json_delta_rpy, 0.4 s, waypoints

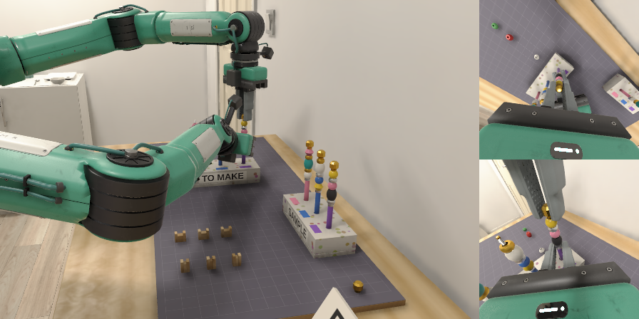R 713 139 97, 51 76 -41, 83 -56 -1, 14. L 716 142 181, 0 0 -100, 48 -88 0, 15. Base. Camera 497 -869 450, 19 92 -35, 98 -20 0

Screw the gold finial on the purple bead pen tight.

{"right": {"position": {"x": -0.2, "y": -0.1, "z": -0.4}, "rotation": {"roll": -0.6, "pitch": -0.6, "yaw": -0.2}, "grip": 0.00}, "left": {"position": {"x": -0.1, "y": 0.1, "z": 0.0}, "rotation": {"roll": -0.1, "pitch": 0.1, "yaw": -33.2}, "grip": 0.00}}
